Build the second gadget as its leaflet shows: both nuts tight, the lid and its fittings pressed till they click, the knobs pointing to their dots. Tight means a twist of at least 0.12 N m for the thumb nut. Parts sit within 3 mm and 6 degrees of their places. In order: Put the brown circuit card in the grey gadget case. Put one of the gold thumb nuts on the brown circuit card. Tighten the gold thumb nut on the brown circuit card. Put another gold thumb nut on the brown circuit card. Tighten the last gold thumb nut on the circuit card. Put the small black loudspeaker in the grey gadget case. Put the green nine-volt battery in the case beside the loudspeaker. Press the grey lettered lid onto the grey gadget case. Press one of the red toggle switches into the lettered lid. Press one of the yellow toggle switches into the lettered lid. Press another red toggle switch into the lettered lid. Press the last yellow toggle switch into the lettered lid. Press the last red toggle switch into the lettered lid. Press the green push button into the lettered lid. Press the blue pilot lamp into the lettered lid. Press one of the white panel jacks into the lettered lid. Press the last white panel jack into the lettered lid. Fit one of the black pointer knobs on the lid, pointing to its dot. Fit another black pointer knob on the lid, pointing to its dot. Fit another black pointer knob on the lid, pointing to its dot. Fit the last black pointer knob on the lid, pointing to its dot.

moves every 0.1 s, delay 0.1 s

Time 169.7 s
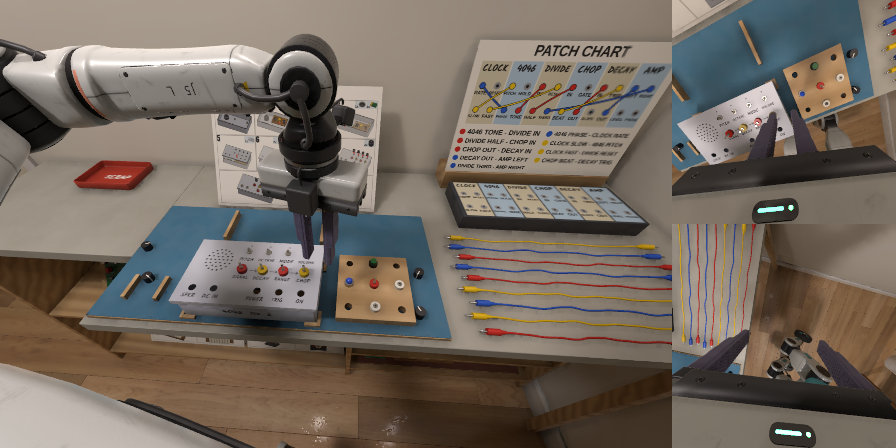C544 R609553253500600500503500400128e630519190 L498584315500600500595500468026e423521315

L548506501
L539516501
L529527500
L518533501
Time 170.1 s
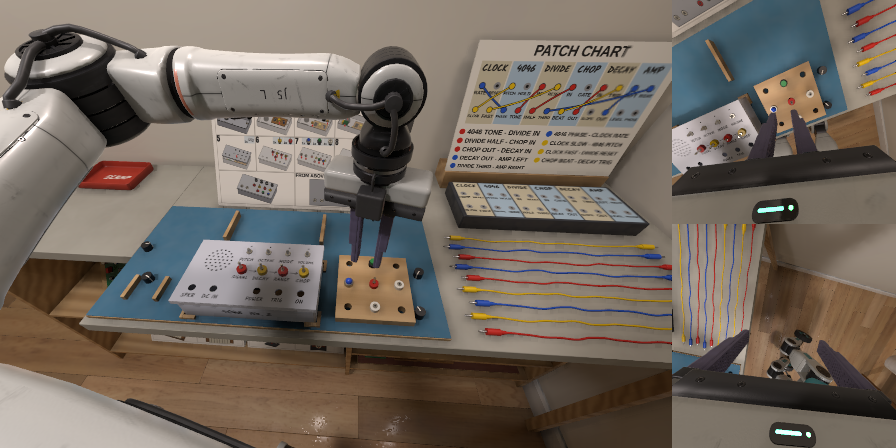C544 R609553253500600500503500400128e630519190 L516590315499600500595501468026e441523317

L509532501
L503521500
L500509500
L499503500
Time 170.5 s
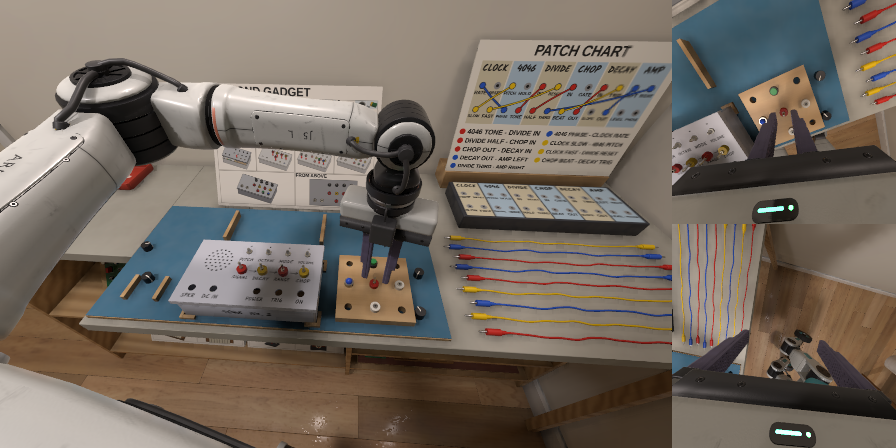C544 R609553253500600500503500400128e630520190 L518600316500600500595500468026e443527318

hold
hold
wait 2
L500509500
L500517500
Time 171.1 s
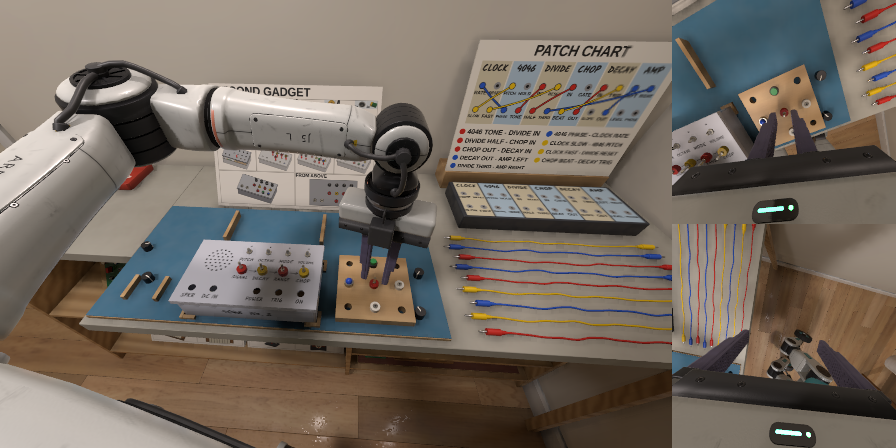C544 R609553253500600500503500400128e630520190 L518602316500600500595500468026e443528318

L501516500
L501510500
hold
hold
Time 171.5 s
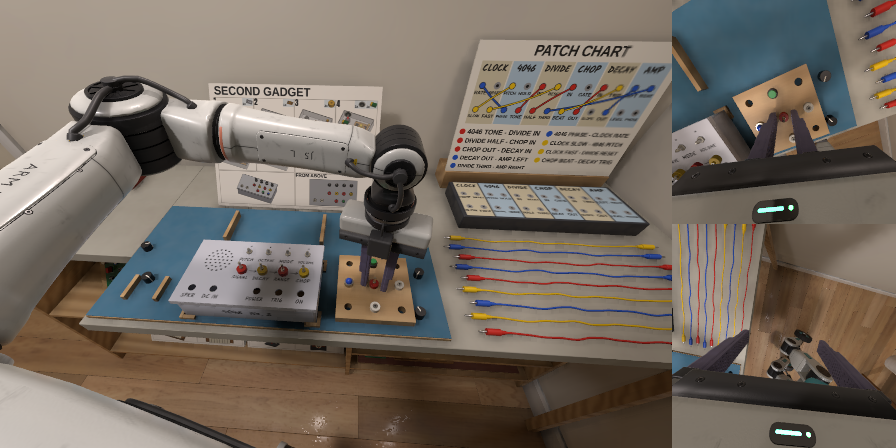C544 R609553253500600500503500400128e630520190 L518606316500600500595500468026e443531318

L500500500
hold
L499500500500500500474
hold
L500500500
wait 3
